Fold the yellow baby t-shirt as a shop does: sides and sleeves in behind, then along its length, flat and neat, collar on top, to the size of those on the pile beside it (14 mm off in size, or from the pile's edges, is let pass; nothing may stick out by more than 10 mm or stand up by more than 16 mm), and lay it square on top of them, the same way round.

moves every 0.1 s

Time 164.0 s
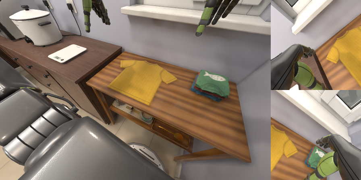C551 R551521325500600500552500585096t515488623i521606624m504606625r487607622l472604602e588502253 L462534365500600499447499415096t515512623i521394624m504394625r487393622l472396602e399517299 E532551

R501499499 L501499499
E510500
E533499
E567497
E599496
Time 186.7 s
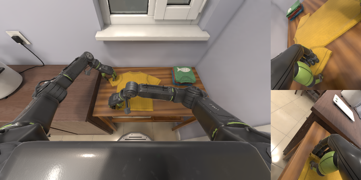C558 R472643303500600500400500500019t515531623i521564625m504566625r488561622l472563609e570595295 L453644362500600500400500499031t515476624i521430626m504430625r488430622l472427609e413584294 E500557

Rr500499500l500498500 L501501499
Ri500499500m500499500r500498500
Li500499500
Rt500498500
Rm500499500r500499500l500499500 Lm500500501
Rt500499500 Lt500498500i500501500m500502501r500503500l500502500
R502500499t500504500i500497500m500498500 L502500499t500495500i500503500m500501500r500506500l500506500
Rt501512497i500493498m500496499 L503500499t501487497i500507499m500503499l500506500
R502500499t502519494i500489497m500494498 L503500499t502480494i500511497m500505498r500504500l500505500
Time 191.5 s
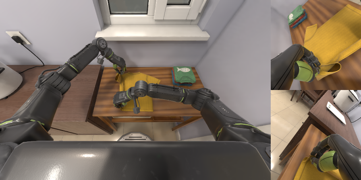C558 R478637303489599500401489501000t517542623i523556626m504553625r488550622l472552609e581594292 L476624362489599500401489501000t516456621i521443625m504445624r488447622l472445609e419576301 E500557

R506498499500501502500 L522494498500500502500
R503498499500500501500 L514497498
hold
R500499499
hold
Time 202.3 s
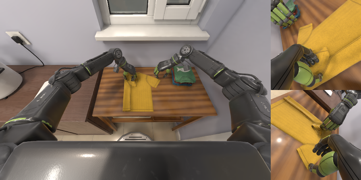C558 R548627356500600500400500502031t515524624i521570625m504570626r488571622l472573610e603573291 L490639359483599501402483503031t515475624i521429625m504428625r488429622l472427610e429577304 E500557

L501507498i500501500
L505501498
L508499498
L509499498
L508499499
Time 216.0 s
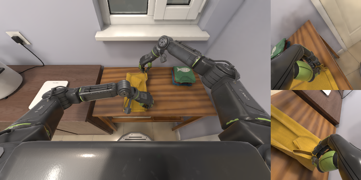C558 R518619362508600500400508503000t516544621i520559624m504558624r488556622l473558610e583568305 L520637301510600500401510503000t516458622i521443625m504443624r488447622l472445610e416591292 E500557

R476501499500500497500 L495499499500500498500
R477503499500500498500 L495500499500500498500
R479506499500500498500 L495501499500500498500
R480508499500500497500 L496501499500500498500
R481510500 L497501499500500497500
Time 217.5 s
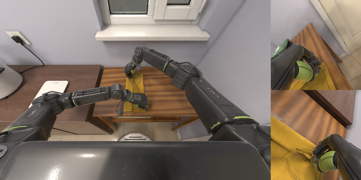C558 R495637363520598499402520503000t516544621i520559624m504558624r488556622l473558610e555573308 L515641301521598499402521503000t516458622i521443625m504444624r488447622l472445610e409592285 E500557

hold
hold
hold
hold
R502499499 L501500499
L502500499
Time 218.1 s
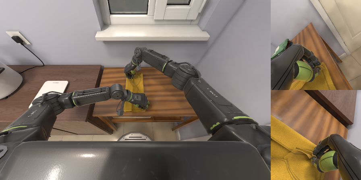C558 R495638363521598499402521503000t516544621i520559624m504558624r488556622l473558610e554573308 L515641301521598499402521503000t516458622i521443625m504444624r488447622l472445610e409593285 E500557

hold
R501498498
hold
hold
R502494499 L501498499
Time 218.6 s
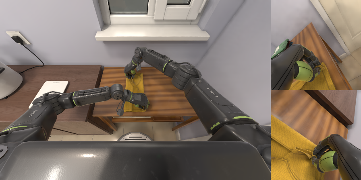C558 R495638363521598499402521503000t516544621i520559624m504558624r488556622l473558610e555573308 L515641301521598499402521503000t516458622i521443625m504444624r488447622l472445610e409593286 E500557

R504490499 L502497499
R505488499e506492503 L502496499
R506488499 L502496499
R506489499 L502497499
R506491498 L503498499
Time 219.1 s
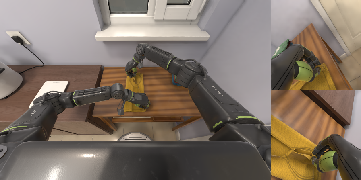C558 R498632363521598499402521503000t516544621i520559624m504558624r488556622l473558610e559570309 L516640301521598499402521503000t516458622i521443625m504444624r488447622l472445610e410592286 E500557

R507494498500500499500 L502498499e501497503
R508496499 L502498499500500499500
R507499499500500498500
R507501499500500497500 L501500499500500499500
R504502498500500496500 L501500499501500498500
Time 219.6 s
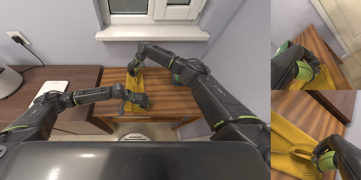C558 R502632363524597499403524503000t516544621i520559624m504558624r488556622l473558610e561569309 L517640301523597499403523503000t516458622i521443625m504444624r488447622l472445610e410592286 E500557

R501503499500500497500 L500500499
R499505499500500498500 L500500499500500499500
R499507498500500498500 L500501499
R498508499500500497500 L500502499500500499500
R497508499 L499502499500500499500
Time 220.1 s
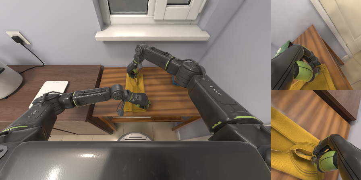C558 R501635363529596499404529503000t516544621i520559624m504558624r488556622l473558610e557570309 L517640301524597499403524503000t516458622i521443625m504444624r488447622l472445610e409593285 E500557

R497508499500500498500 L499501499500500499500
R497507499 L500501499500500499500
L500500499
R500500498
hold
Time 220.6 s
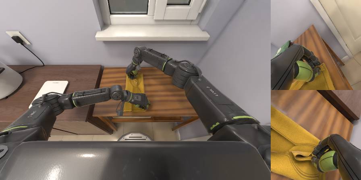C558 R500638362531595499405531503000t516543621i520559624m504558624r488556622l473558610e554571308 L516641301526597499403526503000t516458622i521443625m504444624r488447622l472445610e409593285 E500557

hold
hold
hold
R498499499500500499500
R496499499
R495498499500500499500 L500499499
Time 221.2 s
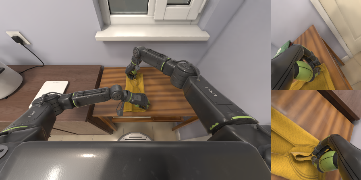C558 R499639362532595499405532503000t516543621i520559624m504558624r488556622l473558610e552571308 L516641301526597499403526503000t516458622i521443625m504444624r488447622l472445610e409593285 E500557

R495498499500500499500
R494498499501500499500 L500499499
R494498499501500498500
R494497499 L500499499
R495498499
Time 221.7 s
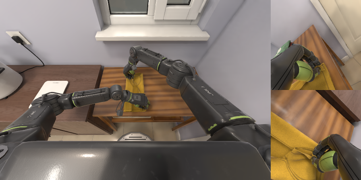C558 R495638363534594499406534503000t516543621i520559624m504558624r488556622l473558610e548570308 L516641301526597499403526503000t516458622i521443625m504444624r488447622l472445610e409593285 E500557

L500499499
hold
hold
R500498499500500502500 L499499499500500502500
R498497499500500505500 L498499499500500504500t500496499i499505499m500501500r500499500l500499500
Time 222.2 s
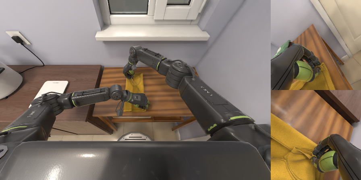C558 R494638363532595499405532503000t516543621i520559624m504558624r488556622l473558610e547570308 L515641301524597499403524503000t516458622i521443625m504444624r488447622l472445610e408593285 E500557

R496497499500500507500t500500501i500498500m500501500r500501500l500502500 L497499499500500506500t500503501i499500500m500498501r500495500l500495500
R496498499500500508500t499490502i501504501m500506501r500507500l500507500 L497499499500500508500t499511502i500494500m500493501r500490500l501493500
R496498499500500508500t499484503i501508501m500509501r500509500l500509500 L496499499500500509500t499516501i500489500m500489500r500491499l500489500
R496498499500500509500t499487502i500507501m500506501r500508500 L496499499500500508500t500509501i500494500m500495500r500493500l500493500
R495497499501500509500t500487501i500509501m500509500r500510500l500509500 L496499499501500508500t500511500i500490500m500491500r500489500l501491500
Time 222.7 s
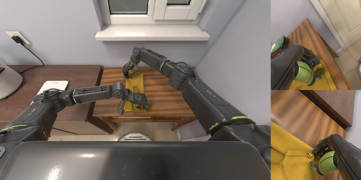C558 R491637363517599499401517503022t515529624i521566625m504566625r488566622l473567610e551572308 L512641301510600499401510503022t515471624i521435625m504435625r488436621l472434610e410590288 E500557

R496497499501500508500t500494500i500504500m500504500r500505500l500506500 L496499499501500508500t500506500i500495500m500495500r500492500l500493499
R496498499500500507500t500491500i500508500m500508500r500508500l500509500 L497498499500500507500t500509500i500491500m500491500r500490500l500490499
R498499499500500506500 L497498499500500505500
R499498499 L498499499500500503500
Li500499500
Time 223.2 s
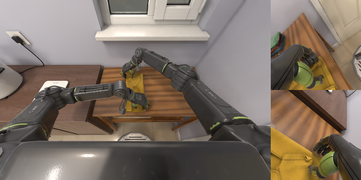C558 R489637363507600500400507503041t515519624i521575625m504575625r488575622l473577610e554575307 L510641301500600500400500503041t515481624i521425625m504425625r488424622l472423609e412589291 E500557

hold
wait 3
R499501497500500502500 L498499500
R497502496500500504500 L495500499500500498500
R497503496500500505500 L493500499
R496502496501500505500 L493499499500500498500
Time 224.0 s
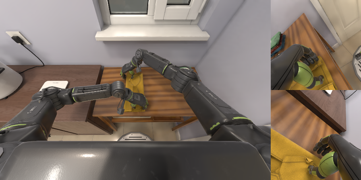C558 R487638362503600500400503503042t515519624i521575625m504575625r488575622l473577610e555577306 L508641301502600500400502503042t515481624i521425625m504424625r488424622l472423609e410588289 E500557

R495501497 L493498500
R494500498 L493499499
R492499499 L493499499501500501500
R492498499 L494499499500500502500
R493498499 L494499500500500502500
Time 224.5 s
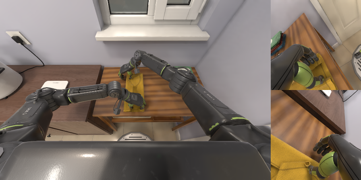C558 R484638362500600500400500503042t515519624i521575625m504575625r488575622l473577610e553578306 L505641301502600500400502503042t515481624i521425625m504424625r488424622l472423609e407587288 E500557

R493498498 L493499500
R493498498e491494503 L493499499500500501500
R494498499e492494502 L494499499500500501500
R496498499e493496501 L497499499
Re496498501
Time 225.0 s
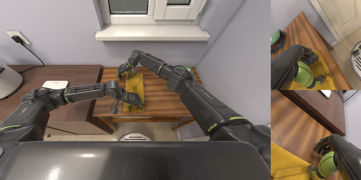C558 R480638362500600500400500503042t515519624i521575625m504575625r488575622l473577610e549576306 L501641301500600500400500503042t515481624i521425625m504424625r488424622l472423609e404586287 E500557

L501499499
R502499499 L501499499
hold
hold
R498498499 L500499499t500499500i500501500m500501500r500505500l500505500
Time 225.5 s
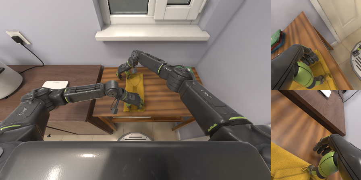C558 R480638362500600500400500503042t515519624i521575625m504575625r488575622l473577610e549575306 L501641301500600500400500503042t515481624i521425625m504424625r488424622l472423609e404586287 E500557

R495498499 Lt500494499i500502500
R494497499 L499500498t501489499i500504500m500502500
R495496499 L499500498t501487498i500506500m500503500r500502500
R497492498 L499500498t501490498i500506499m500504499r500502500l500502500
R500488498500501500500 Lt500492498i500506499m500505499r500504500l500504500
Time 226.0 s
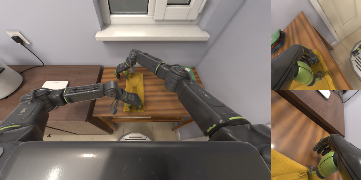C558 R477637362500600500400500503042t515519624i521575625m504575625r488575622l473577610e546574306 L500641301500600500400500503023t516468622i521431625m504428625r488430622l472428609e404586286 E500557

R502485498500502500500e509492504 L500500499t500495499i500504499m500504499r500504500l500504500
R502485498e509490504 L499499499t499505503i500501501m500503501r500504500l500504500
R502486497500501500500e507491504 L498497499t499505503i500506501m500509501r500505500l500505500
R504486496500502500500 L499495499t499502502i500502501r500505500
R514488493500505501500 L499495499t500497500i500504500m500505500r500505500l500504500
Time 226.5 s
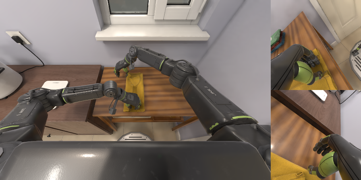C558 R477630361500600500400500506042t515519624i521575625m504575625r488575622l473577610e552570309 L499641301500600500400500503017t515469624i521437625m504436625r488436622l472435609e403585286 E500557

R525491490500507501500 L498495499i500501500m501500500r500505500l500505500
R530492488500508500500 L497492500500497501500t500494498i500504499m500500499r500505500l500505500
R530492487500508500500 L494488499500495500500t500501500i500499500m500501500r500499500l501500500
R530492487500508500500 L492487499500495500500i500499500m500500501l500497500
R529492487500508500500 L492488499500494500500t500505501i500497501m500498501r500495500l500495500
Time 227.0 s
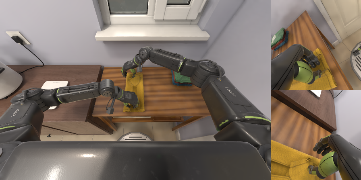C558 R492625355500600501402500521042t515519624i521575625m504575625r488575622l473577610e575568307 L496636301500600500400500497012t515466624i521439625m504439625r488440622l473438609e399583284 E500557

R529492487499508500500e534491492 L493487499500494500500m500497500r500496500l500496500
R530493488499508500500 L493487499500495500500t500504500i500497500m500497499r500496500l500496500
R530492488500508500500 L492487500500494500500m500498500r500497500
R527493488500508500500 L493488500500494500500
R517495492 L496492499
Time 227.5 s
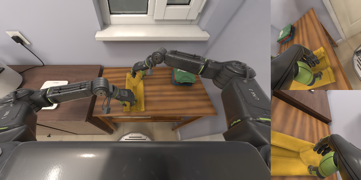C558 R508621349500600501407500536042t515519624i521575625m504575625r488575622l473577610e594564301 L492629301501600500401501486021t515471624i521435625m504436625r488435622l472433609e394580282 E500557

hold
hold
hold
R500499499
hold
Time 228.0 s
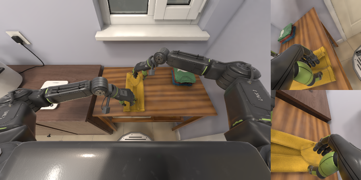C558 R509621348500600500407500537042t515519624i521575625m504575625r488575622l473577610e595564300 L492629301500600500401500485021t515471624i521435625m504435626r488435622l472433609e394580282 E500557

R502499495500502501500 L500499499500498500500m500499500
R505499489500504502500 L498500499500494499500
R507500484500506503500t500501500i500499500m500499500 L496500499500490497500t500501500i500499500r500499500l500499500
R508500481500507503500 L496499499500489496500
R508500479500508503500r500499500 L496499499500488496500t500501500i500499500m500499500r500499500l500498500
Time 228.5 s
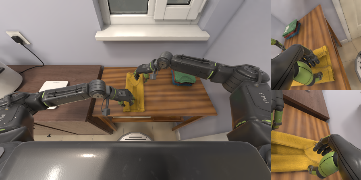C558 R512621342497600500410497544040t515519624i521575625m504574625r488575622l473577610e601565297 L490629301504600499404504473022t515472624i521434625m504434626r488434622l472432609e391581278 E500557

R508501479500509504500 L495500499499487496500r500499500
R508502478500509504500i500499500l500499500 L495500500499486496500t500501500i500499500m500499500r500499500
R507502477500509504500 L496500500500485496500r500499500
R506502477499510504500t501504500i500498500m500499500r500499500e515505485 L496501499500485495500t500502500i500498500m500499500r500499500l500499500
R506503477499510504500t500501500i500499500 L496501499499485495500i500499500r500499500
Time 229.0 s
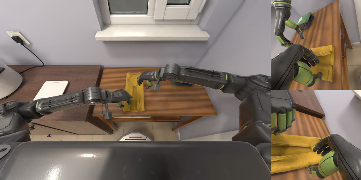C557 R516622331489599501420491560038t515520624i521573625m504574625r488574622l472576610e610568288 L488629302513599500415511448025t515473624i521433625m504433626r488433622l472431609e388584270 E500557

R505504476500510504500t500503500i500498500r500499500l500499500 L496501499499484495500t500502500i500499500m500498500r500498500l500498500
R504505477500511504500t500499500i501500500m500499500 L497501499500483495500i500499500
R503505477500511505500t500500499i501500500r500499500 L498501499500484496500e500510488
R502505478500511505500t500499500i500501500 L499502498499485496500i500499500
R501506479499511504500t500501500i499500500m500499500r500499500l500499500 L499503498499486497500t500501500i500499500m500499500r500499500l500499500
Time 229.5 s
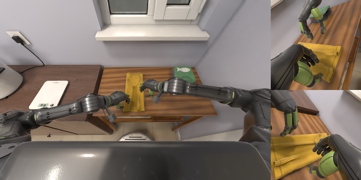C557 R517625319481598504435485575036t515521624i522572625m504573625r488573622l472575610e616575279 L487630302521598503436516425028t515475624i521431625m504431626r488431622l472429609e387590263 E500557

R499507479499512503500 L499504499499488497500
R498507480499512503500t500502500i500498500 L500505499499489498500t500501500i500499500
R497509481499512503500t500500501i500499500 L500506499499489498500
R497511483498512503500t500499500 L500507498499490498500t500501500i500499500r500499500l501499500
R496511484498512503500 L499508498499491498500
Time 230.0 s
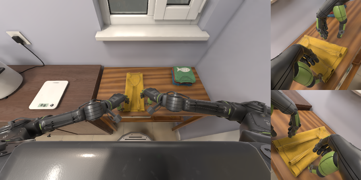C557 R516629310477597506453483587034t515522625i521571625m504572625r488572622l472575610e615586272 L487633302524597505453517414030t515476624i521430625m504430626r488430622l472428609e390597257 E500557

R495511485499511502500t500501500m500499500r500499500l500499500e490519493 L499508499499491498500m500499500
R495511486499510502500t500501500e490517494 L500507499499491498500
R495511488499510502500 L500507498499492498500t501501501l500499500
R495510490499509501500 L500507498499493499500
R496507492499506501500 L500504499499495499500t500501500
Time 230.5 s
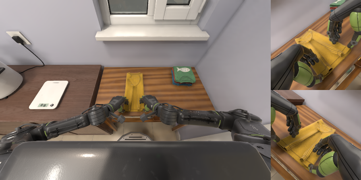C557 R514636303474596509473484595033t515523624i521571625m504571625r488572622l472574610e609597267 L487638301527596507468516407032t515477624i521430625m504430626r488429622l473427609e393602253 E500557

L500501500500497500500
R500501499
L500500499500500500500
hold
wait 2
R500499500
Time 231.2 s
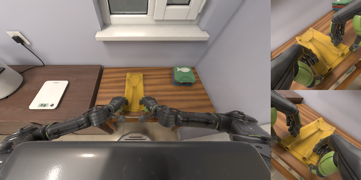C557 R513637302474596509476485596033t515523624i521571625m504571625r488572622l472574610e608598267 L487639301527596508471516405033t515478624i521430625m504430626r488429622l473427609e393603252 E500557

L500499500
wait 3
R499501500 L500501500
R499502499 L500503500
R500503499 L500504499
R500504499 L500504498
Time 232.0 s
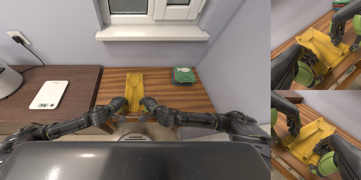C557 R513638302474596509476485596033t515523624i521571625m504571625r488572622l472574610e608598267 L487640301527596508471515405033t515478624i521430625m504430626r488429622l473427609e393603251 E500557

R500505498 L501504498
R500504498 L501504499
R500504499 L501504499
R500503499 L500503499
L500502500
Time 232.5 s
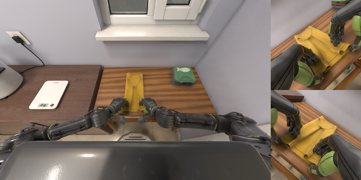C557 R513641301474596509476485596033t515523624i521571625m504571625r488572622l472574610e608599265 L487642301527596508471516405033t515478624i521430625m504429626r488429622l473427609e394603250 E500557

hold
hold
L500500499
R500500500 L500501499
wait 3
Lt501500501
R500500500
Lt501501501
L500501500
R500500499
hold
R500500500r500497500l500496500 Lt500498500m500501500r500504500l500504500
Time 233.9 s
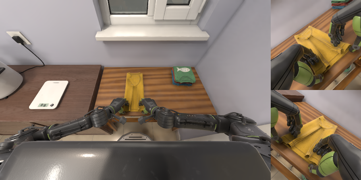C557 R513641301474596509476485596033t515523624i521571625m504571625r488572622l472574610e608599265 L487642301527596508471516405032t515477625i521430625m504429626r488429622l473427609e394603250 E500557

R500499501501501500500t500505499i500498500m500499500r500494500l500494500 L500501500501500500500i500502500m500502500r500502500l500502500
R500499502502501500500t500504500i500496500m500496500r500497500l500497500 L501501501502500500500i500501500m500501500r500504500l500504500
R499499501502500501500t500504500i500498500m500499500r500497500l500497500 L501500502502499499500t500493498i500503499m500502499r500505500l500505500
R499500501502500501500i500496500m500496500 L501501502502499499500t501487497i500505499m500504499
R500500502502501500500t500503500m500499500r500496500l500496499 L501500502503500499500t501485496i500507499m500504499
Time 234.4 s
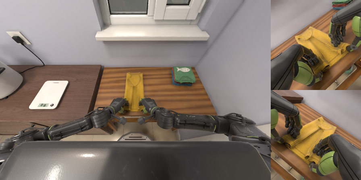C557 R512641302473596512477482596026t515527624i521568625m504568625r488566622l472568610e608600265 L487643302527596510472518406021t516469623i521433625m504432625r488436622l473433609e394604249 E500557

R500500501502501500500t501509498i500494499m500497499r500496500 L501499501503500499500t500494499i500503500m500502500
R500499501503500501500t501514496i500493498m500496499r500496500l500496500 L500499501502499499500t499502501r500502500l500502500
R499499501503500501500i500494498m500496499 L501499501502499499500t499503501m500501500l500503500
R500500501503501501500t500507498i500496499r500498500 L501499501503499499500m500502500r500503500
R500500501503501501500m500498500l501498500 L500500501503499499500i500501500l500502500
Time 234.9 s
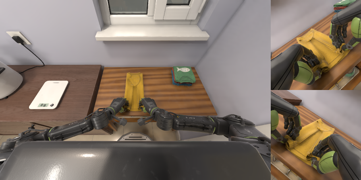C557 R512641303472594517479477595006t516541621i521560623m504563624r488561622l472563609e608601263 L488643303529594515474523406014t515465623i521436625m504435625r488438622l473436609e394605248 E500557

Rt500502500i500498500m500498500r500498500 L500500502503500499500
R499499501502500500500t500503500i500497500m500498500l500498500 L501499502502500499500t500499500
R499499502502501501500m500497500r500498500l500498500
R499499502t500504499i500497499r500498500l500498500 L501499501501499500500
R500499501501500500500t500504499i500496499m500497500r500497500l500498500 Lm500501500r500501500l500501500
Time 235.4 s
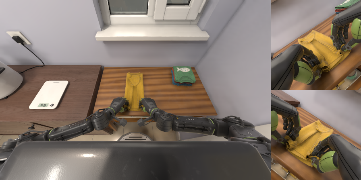C557 R512641304471594520480473594002t516542621i521558624m504560625r488558622l472560609e607602262 L488642304530594519475527407012t515464623i521437624m504436625r488440622l472438609e394605246 E500557

Rm500497499l500498500 Li500501500
Rt500505498i500496499
Ri500496499m500497499r500499500l500498500 Lt500499500
R500499500 L500499501
Lm500501500
Rr500499500 Lt500499500r500501500l500501500
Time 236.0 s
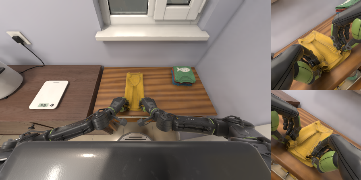C557 R512641305471593521480473594001t516542621i521557624m504559624r488555622l472557609e607602262 L488642304530593519475527407010t516463623i521438625m504438625r488441622l472439609e395605247 E500557

Li500501500
Ri499495498
Rt500506498 Lt500499500m500501500
R500500500
Li500501500r500501500l500501500
Ri500495499 Lt500499500
Lm500501500
R500497501m500497499 L500497501i500501500
R500493504499500500500r500499500l500499500 L500493504t500499500r500501500l500501500e498496509
R500489507 L500490507499501500500t500498500i500501500m500501500e499495513
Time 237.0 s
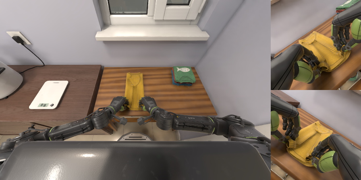C557 R512640306471594520480473594000t516542622i521557625m504558624r488555622l472556609e607601263 L488641305530593519475527407007t516462623i521440625m504439625r488443622l472441609e394605248 E500557

R500487509498500500500 L501488508498501501500i500501500
R501487509i500495498e500491513 L500487509m500501500r500501500
R501487510499499499500e500491513 L500486509499500500500t500499500i500501500m500501500l500501500
R500487510498499499500e500492512 L500486510498500500500t500499500i500502500r500501500
R500486510498500500500 L501486510497500500500t500498500m500501500r500501500l500501500
